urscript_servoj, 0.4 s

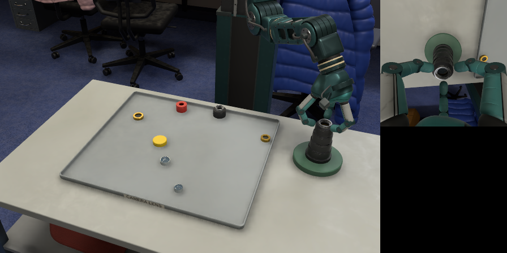R joints -39 27 86 9 -73 167, 464 335 123, 0 0 -100, -61 -80 0, 45, tips 0 -30 137, 27 16 137, -26 15 137. Torso joints 822. Base. Camera 1368 308 755, -75 -28 -60, -34 94 -1
servoj([-0.6819, 0.4658, 1.4924, 0.1627, -1.2774, 2.9121])
rq_move(178)
set_thumb([0.000, -0.030, 0.137])
set_index([0.027, 0.016, 0.137])
set_middle([-0.026, 0.015, 0.137])
set_torso([0.822])
set_base([0.000, 0.000, 0.0000])

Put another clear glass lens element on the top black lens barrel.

servoj([-0.5267, 0.4448, 1.6777, 0.1823, -1.4507, 2.9001])
rq_move(192)
set_thumb([0.000, -0.029, 0.136])
set_index([0.022, 0.012, 0.137])
set_middle([-0.022, 0.013, 0.136])
set_base([0.000, 0.000, 0.0002])
